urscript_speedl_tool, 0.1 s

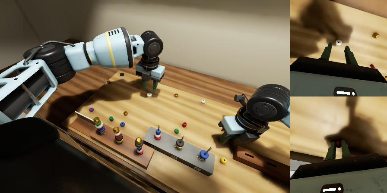R 296 438 191, 0 100 -1, 100 0 5, 18. L 20 403 426, 0 100 0, 89 0 -45, 40. Base. Camera 1266, 0 74 68, 100 0 0

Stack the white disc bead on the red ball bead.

speedl(in_tool([-0.016, -0.044, -0.163, 0.00, -0.08, 0.26]), a=5) # right
rq_move(228) # right
speedl(in_tool([0.000, 0.000, 0.000, 0.00, 0.00, 0.00]), a=5) # left
rq_move(161) # left
set_base([0.000, 0.000, 0.00])
